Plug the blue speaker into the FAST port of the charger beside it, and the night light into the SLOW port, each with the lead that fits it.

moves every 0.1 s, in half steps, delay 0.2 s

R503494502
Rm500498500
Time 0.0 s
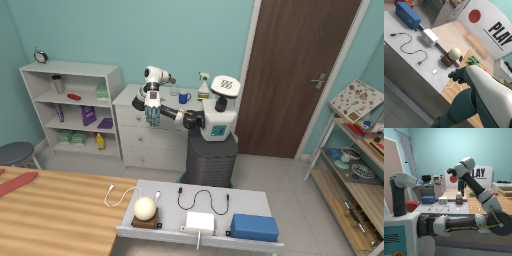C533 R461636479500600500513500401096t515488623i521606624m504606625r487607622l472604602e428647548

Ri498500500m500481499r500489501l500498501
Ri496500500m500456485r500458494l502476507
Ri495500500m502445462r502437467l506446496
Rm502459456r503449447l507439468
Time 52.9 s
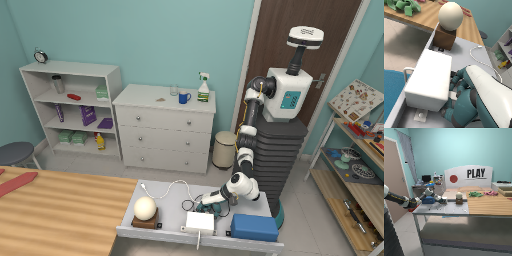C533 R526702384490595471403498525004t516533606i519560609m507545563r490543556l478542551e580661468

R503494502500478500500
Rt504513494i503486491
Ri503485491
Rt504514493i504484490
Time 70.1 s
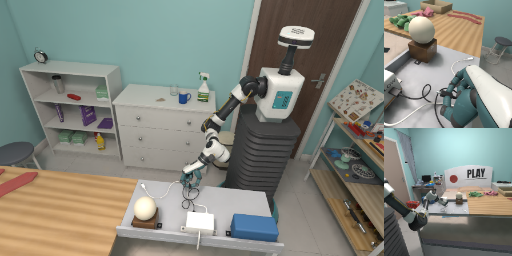C533 R504693417499588452400500503001t518535606i518556608m506546562r489543555l478542550e535671518

B505453490
B505458491
B504465493
B503474495
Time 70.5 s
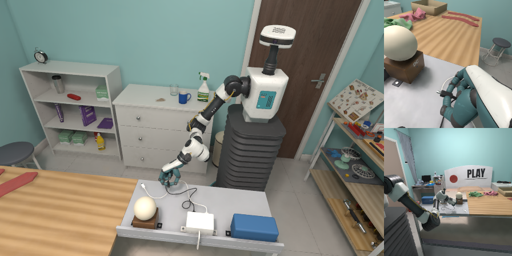C533 R479693418497588452400500506001t518535606i518556608m506546562r489543555l478542551e514672518

B502485497
hold
hold
hold
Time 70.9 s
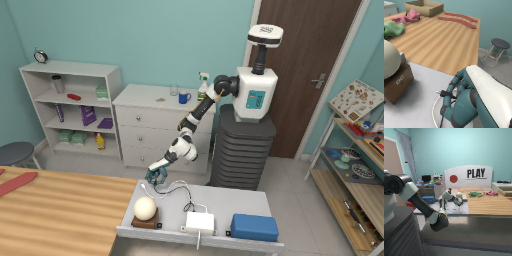C533 R465694420497588452400500507001t518535606i518556608m506546562r489543555l478542551e503672519

hold
hold
hold
hold
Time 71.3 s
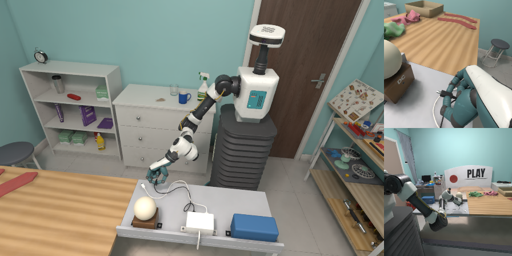C533 R467693420496588452400500508001t518535606i518556608m506546562r489543555l478542551e502672519

hold
hold
hold
R499506483506502501500
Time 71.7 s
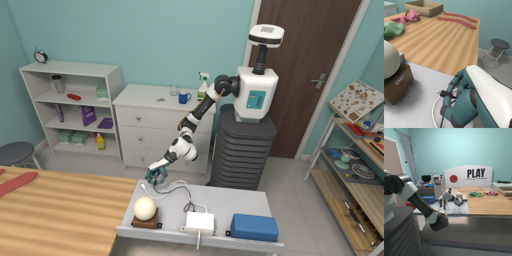C533 R466693420496588452400500508001t518535606i518556608m506546562r489543555l478542551e502672519

R495516462511502502500
R492526439518504501500t501514492i503486490
R491532429522506502500t501513493i503487491
R493526433520504502500t501514492i503486490
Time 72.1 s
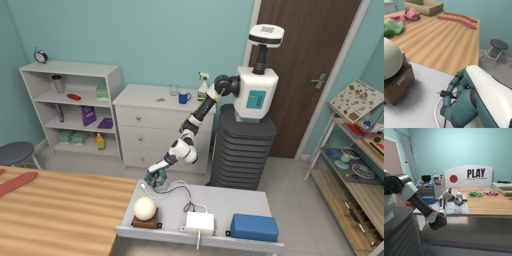C533 R465695416496590456400499508001t518535606i518556608m506546562r489543555l478542551e506674513

R497518442512502503500t501517490i503483488m500499501
R496506456506502501500t502520488i505481486
R499500467t502522485i505479483
R500496484t502518489i504482487m500500499r500501500
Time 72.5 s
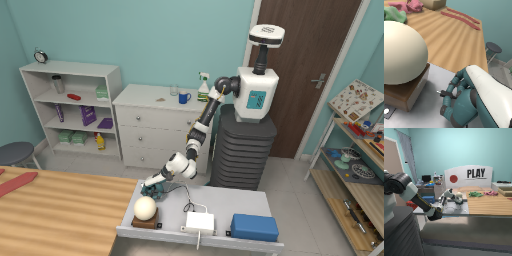C533 R463701403494595468401497511001t518535606i519556608m506545562r489543555l478542551e516673492

R501496494t501514492i503486490m500501498r500501499l500501499
Rt501512493i503487491m500501499l501500500
hold
Rr500500501
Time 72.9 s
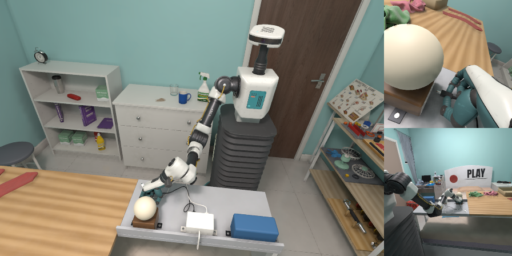C533 R463702398494595469401497511001t518535606i519556608m506545562r489544555l477542550e518671486

hold
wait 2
R501496498
R501496494
R502496492
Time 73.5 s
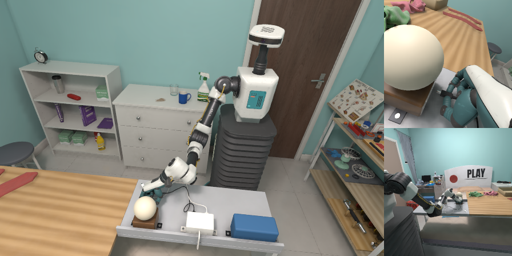C533 R463702398494595469401497511001t518535606i518556608m506546562r490544556l478542551e518671486

R502496492
R502496492
R501496494
R501496494
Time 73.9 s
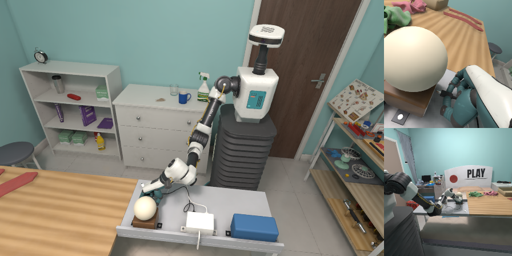C533 R463702396494595469401497511001t518535606i518556608m506546562r490544556l478542551e519670484

R501494494499504502500
R501494494
R504496493500504500500t502515492i504484489m500499501
R503496495t502518490i504482487
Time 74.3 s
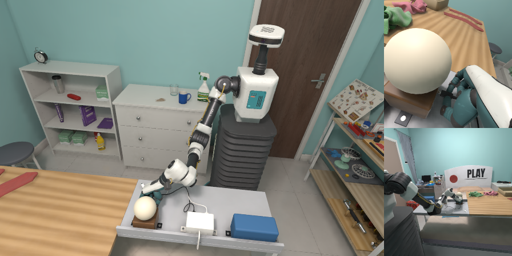C533 R462702395493595469401497512001t518535606i518556608m506546562r490544556l478542551e519669482

Rt503521487i505480484
Rt504523485i506478482
Rt504525483i506476480
Rt505526481i507475478
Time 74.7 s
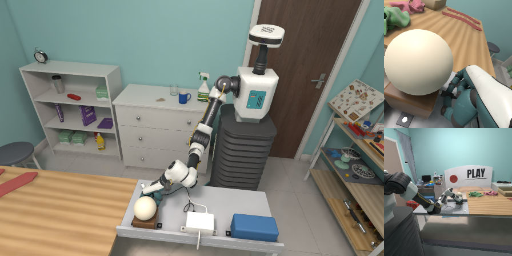C533 R463702395492595469401497514001t517535606i519557608m506545563r490544556l478542551e520669481

R503496495500502500500
R502496492500504500500
R502494489499506502500
R502494489499508502500
R503494488498508499500
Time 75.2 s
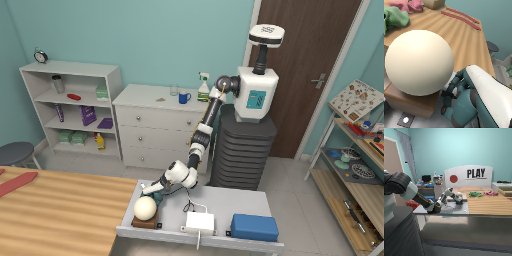C533 R463702394492595470401497516001t517535606i518557608m506545563r490544556l478542551e521668480

R502494485498510499500
R502494485500510500500
R501494487500510500500
R501492487499508502500
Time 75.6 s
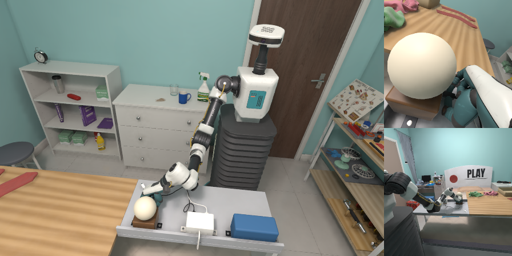C533 R463702393490595470403497522000t516536606i518557608m506545563r490544556l478542551e522667477

R499490486497506501500t507524483
R499490486497504501500
hold
hold
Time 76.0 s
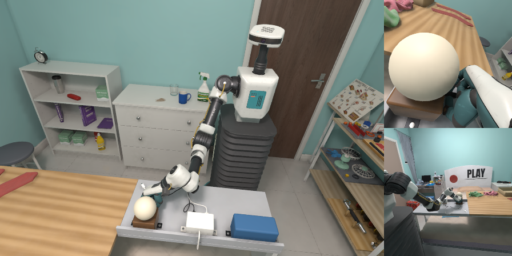C533 R463702392489595471404497528000t514537605i518556608m506545563r490544556l478542551e523665474

hold
R502490485500502500500
R501490482500504500500
R501490482497506501500t508524482i506476480
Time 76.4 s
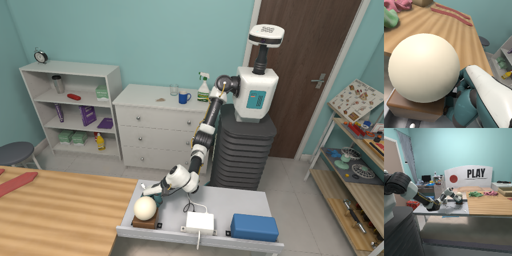C533 R463702392488595471404497528000t513537605i519556608m506545563r490544556l478542551e523665474

R501490487497506501500
R501488487
hold
hold
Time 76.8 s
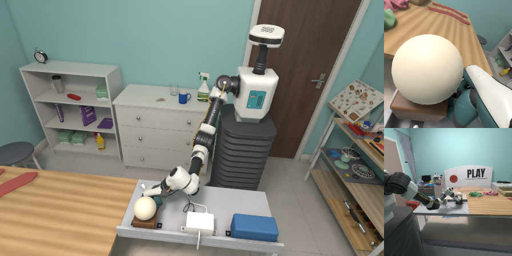C533 R463702391487595472405497532000t513537605i519556607m506545563r490544556l478542551e524664471

R500492496499490502500t504513493i503486492
R502494501499480502500t500499500i500499500
R501494503500478500500t500498500i500502500
R502496501500480500500t500496500i500504500
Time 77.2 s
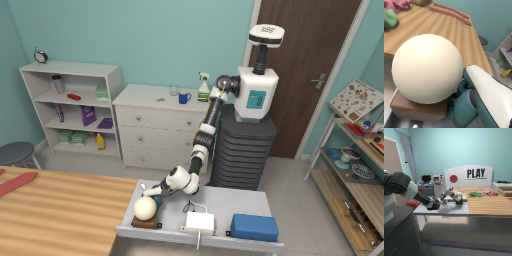C533 R463702391488595471405497530000t513537605i519556607m506545563r490544556l478542551e524664472

R502496501500484500500t500496499
R502496504500486500500
R502498515500486496500t500499500
R502500524500486493500t502500501i499501500m500499505r500500503l500499501
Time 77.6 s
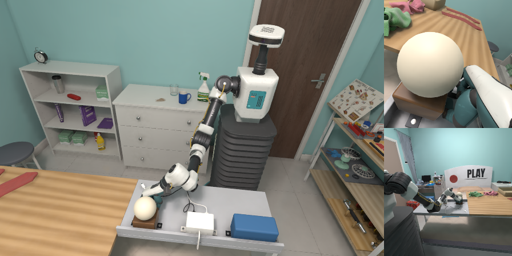C533 R463702391492595469401497516005t513532605i519560608m506545563r490544556l478542551e522667476

R501498522499490495500t503500501m500499507r500498506l501498505
Rt503500501i500501500
Rt503500501i500501500m500500505r500500503l500499503
Rm500499503r500500502l500500502
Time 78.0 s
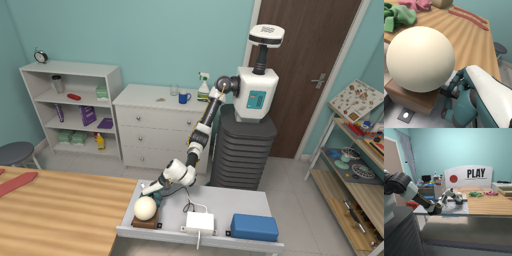C533 R463703394498595468400500507006t515532606i518561608m506544568r490542560l478540554e518669482

Rm500499503r500500502
R501486505m500500502l501500502
R503470511m500501502r500500502
R503458525497500501500r500499501l500500502
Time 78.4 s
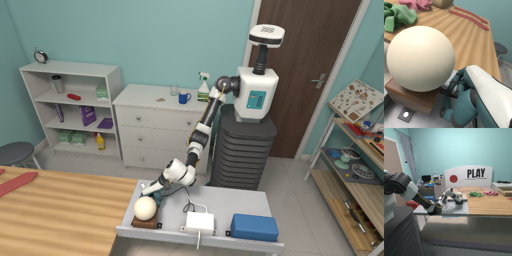C533 R463703394498595469400500507006t517532607i518562608m506543572r490542563l478540556e518669483

R504456544492500502500r500499501l500500502
R506458564487500502500m500500501r500499501
R507456579484500500500
R507460574484500500500r500499501
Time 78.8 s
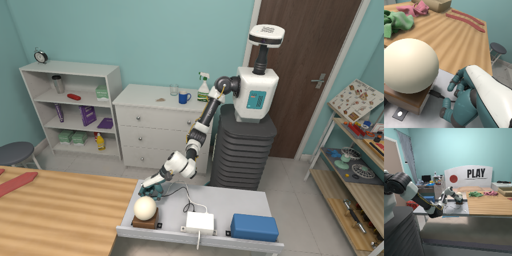C533 R463695400497594465400500508006t517532606i518562608m506544574r490541565l478539559e515671488

R508470556488500500500
R507482535493500500500
R503490514
hold
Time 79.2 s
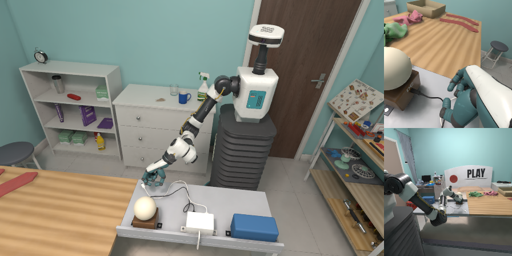C533 R465689414497590456400500508006t517532606i518562608m506543574r490540566l478539559e505672507

hold
hold
R521496508502488501500t500496500i499504500
R545496515502476501500
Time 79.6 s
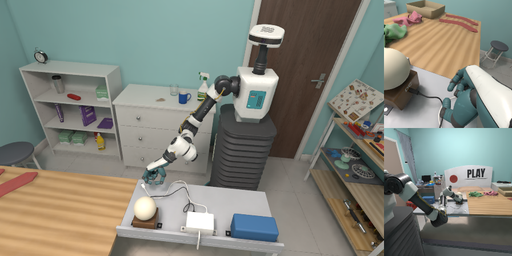C533 R465688414497589455400500508006t517532606i518562608m506543574r490540566l478539559e504672510

R570496523502462501500
R586496528503452502500
R594494530503444502500i500501500
R596494530503442502500
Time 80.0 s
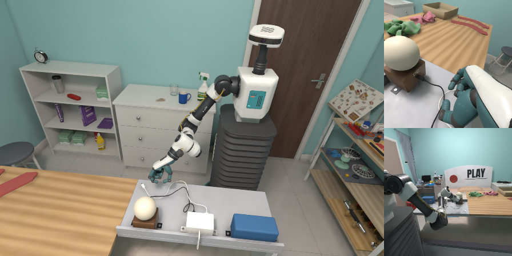C533 R475688418505590457401499488012t517528606i517566608m506543574r490540566l478539559e503672516

R599496529504442500500
R599498529504444500500
R596496527503446502500
R588496525503450502500
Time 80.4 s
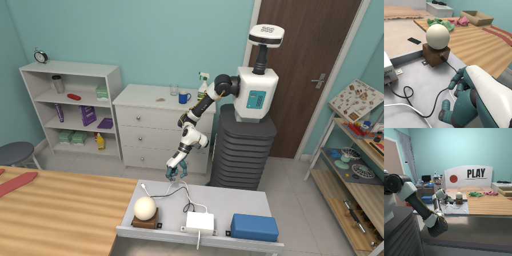C533 R495688424519592465414499450012t517528606i517567608m506543574r490540566l478539559e502671529

R569496518503460499500
R547498512503472499500
R525498505
R512498500500496500500
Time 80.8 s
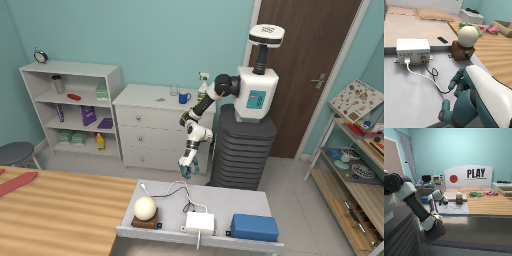C533 R511687430528592474434499425012t517528606i517567608m506543574r490540566l478539559e504672536

R504498498
hold
hold
hold
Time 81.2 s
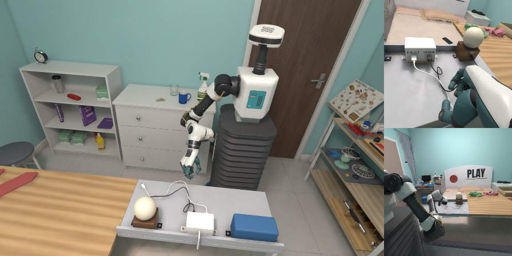C533 R513687430529592475437499423012t517528606i517567608m506543574r490540566l478539559e505672536

hold
R504498498
hold
hold
hold
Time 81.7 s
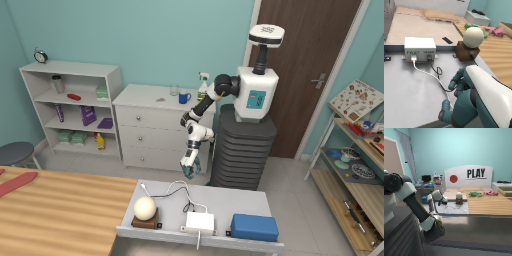C533 R513687430529592475437499423012t517528606i517567608m506543574r490540566l478539559e505672536

hold
B499498502
B497495504
B495492506
B494490508
R502498501 B493488511
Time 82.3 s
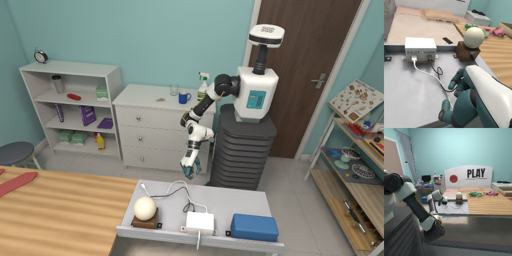C533 R513687430529592475437499422012t517528606i517567608m506543574r490540566l478539559e505672536

B491485513
B489482515
B488481516
B487479519
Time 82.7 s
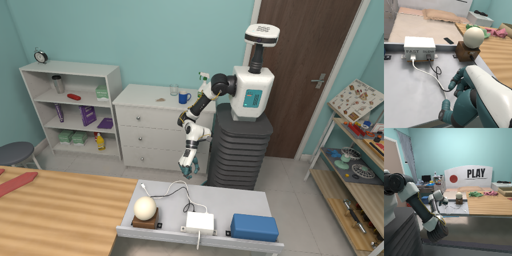C533 R511688430530592476439499421012t517528606i517567608m506543574r490540566l478539559e499673537

B486476521
B485473522
B484472523
B483470525
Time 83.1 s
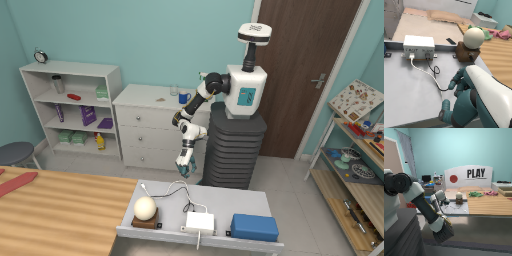C533 R508688432531592478444499417012t517528606i517567608m506543574r490540566l478539559e490673537

B482468527
B480467529
B479465530
B479463531
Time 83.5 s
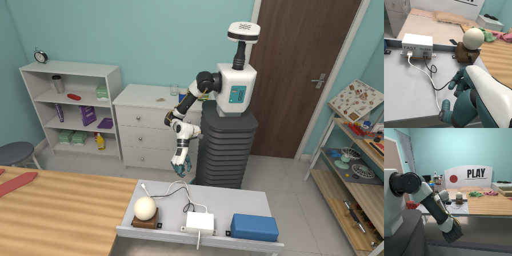C533 R502688433533592480450499413012t517528606i517567608m506543574r490540566l478539559e477673537

B479462532
B478461533
B477460534
B476459534
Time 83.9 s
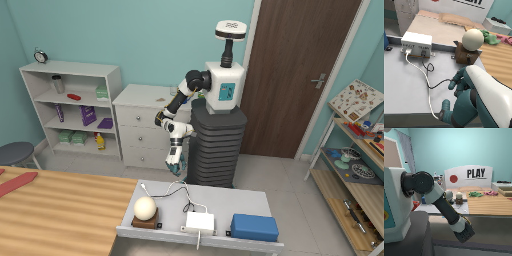C533 R496687435534592483458499409012t517528606i517567608m506543574r490540566l478539559e462673536

B476458535
B476458536
B476458536
B475457536
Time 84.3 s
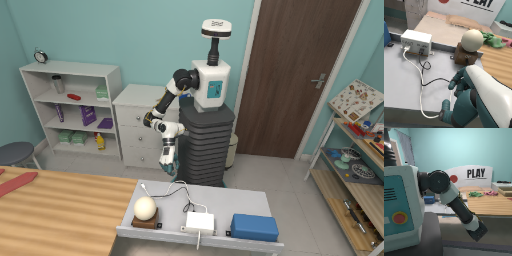C533 R488688436536592487468499405012t517528606i517567608m506543574r490540566l478539559e444673533

B475456536
B476456537
B476457537
B476458536
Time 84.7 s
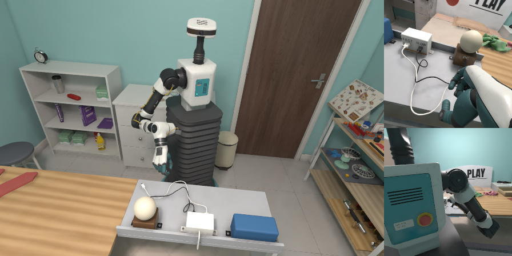C533 R481688436537592491478499402012t517528606i517567608m506543574r490540566l478539559e426673528

B475458535
B476459535
B477459535
B478460533
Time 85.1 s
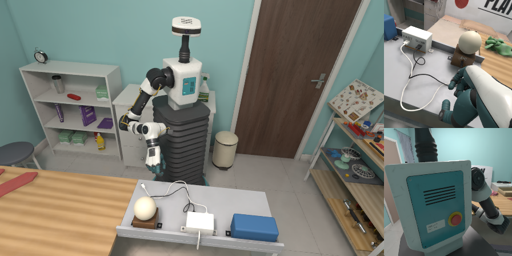C533 R473688435538592495488499401012t517528606i517567608m506543574r490540566l478539559e409673520

B478462532
B478463531
B479464530
B480465529
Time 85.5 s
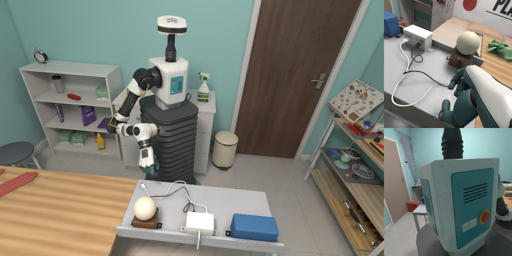C533 R466688433538592499499499400012t517528606i517567608m506543574r490540566l478539559e394673512

B481467528
B482469527
B483471525
B485473523
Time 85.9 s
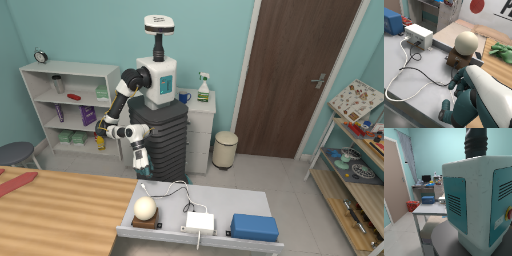C533 R460687432538592502507499400012t517528606i517567608m506543574r490540566l478539559e381673504

B486475521
B486477520
B487479518
B489482516
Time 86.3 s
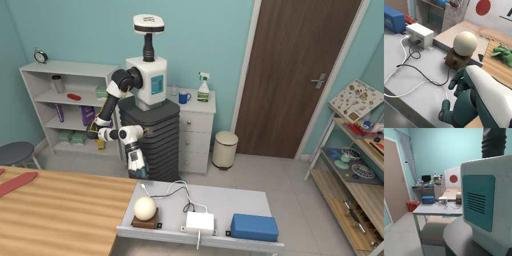C533 R455688430538592505514499401012t517528606i517567608m506543574r490540566l478539559e372673496

B491484513
B492486511
B493489510
B494491508
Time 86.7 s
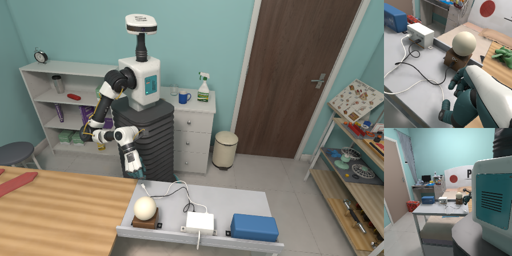C533 R452687428538592506519499402012t517528606i517567608m506543574r490540566l478539559e366673491

B496494505
B498496503
hold
hold
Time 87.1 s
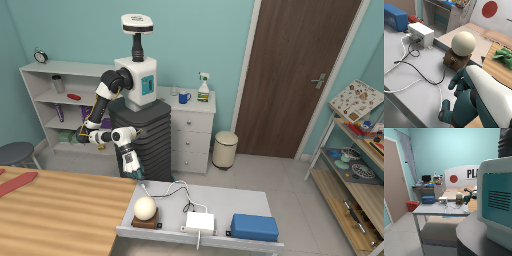C533 R450688428537592507521499402012t517528606i517567608m506543574r490540566l478539559e363673488

hold
hold
hold
R505508491499476502500
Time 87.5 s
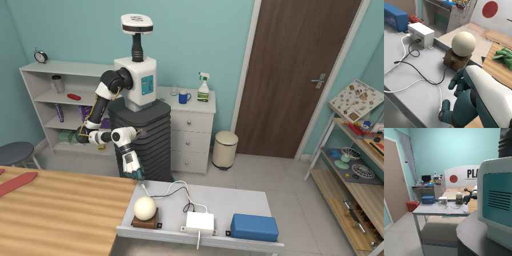C533 R451688427537592507521499402012t517528606i517567608m506543574r490540566l478539559e363673488

R511518481497452501500
R511522478497440501500
R509522482497440501500
R505520487496438502500
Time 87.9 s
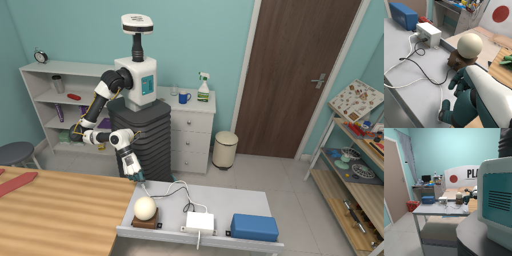C533 R451689426536593511532499405012t517528606i517567608m506543574r490540566l478539559e356665480

R503520490496438502500
R501518494497438501500
R498518496497438501500
R496516500497438501500
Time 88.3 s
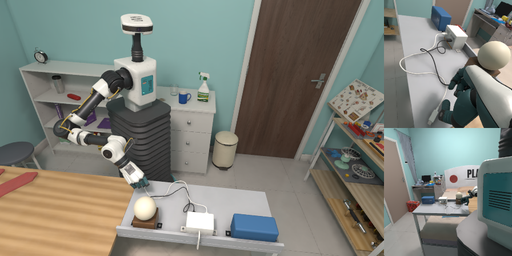C533 R452695423525594524573498432012t517528606i517567608m506543574r490540566l478539559e351651467

R492516505497438501500
R491516511497438501500
R487516513496436502500
R487514513496438502500
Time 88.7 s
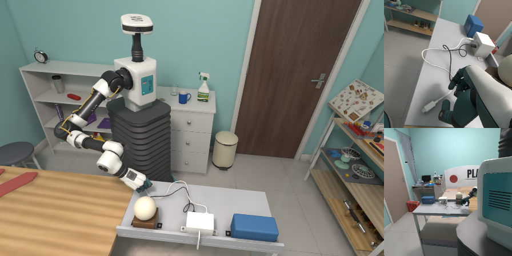C533 R450699423512594531595498469012t517528606i517567608m506543574r490540566l478539559e356651461

R485514514496438502500
R485516514497440501500
R487514513497448501500
R493506508497468501500
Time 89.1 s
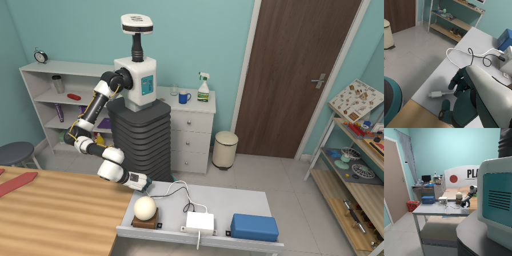C533 R447703425497595531599499513012t517528606i517567608m506543574r490540566l478539559e367658460

R498500503499488502500
hold
hold
hold
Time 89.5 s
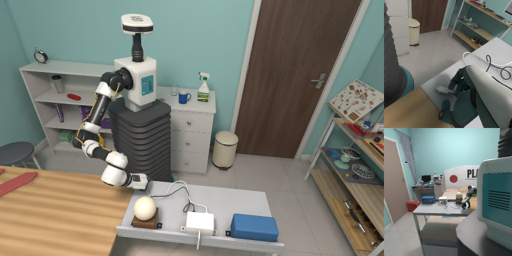C533 R445705426490595528593499537012t517528606i517567608m506543574r490540566l478539559e375662460

hold
R499496502
R498496503
hold
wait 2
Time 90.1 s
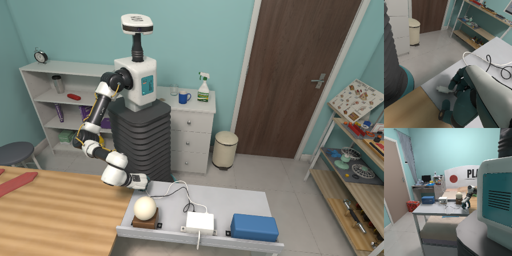C533 R444705427489595528593499537012t517528606i517567608m506543574r490540566l478539559e374662460

R516496508
R530498513500502500500
R526510515500504500500
R512520514
